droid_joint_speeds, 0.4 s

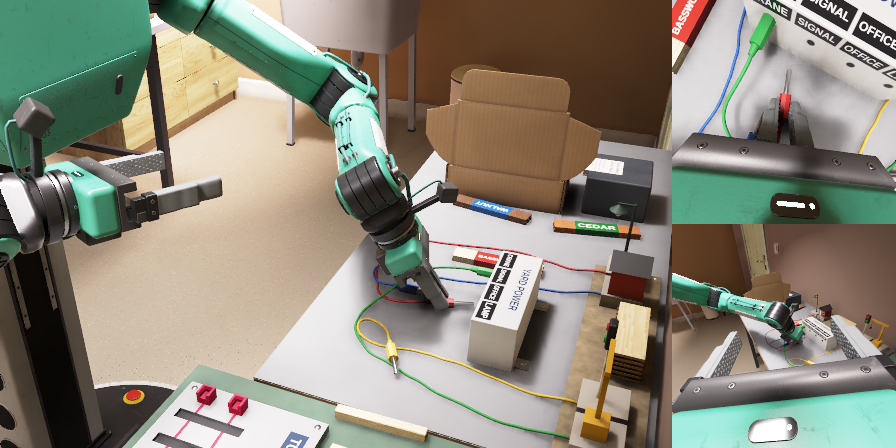R joints -3 52 3 136 -72 41 -47, 447 -188 317, 41 91 -7, 91 -41 10, 110. L joints 50 27 -71 96 23 -88 -98, 643 132 17, 49 19 -85, 34 -94 -1, 13. Torso joints 666. Camera 897 -744 645, -38 79 -49, 90 43 -1

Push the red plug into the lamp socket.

[0.00, 0.00, 0.00, 0.00, 0.00, 0.00, 0.00, 0.00, 0.02, 0.01, 0.01, 0.04, 0.02, -0.04, -0.01, 1.00, 0.000]
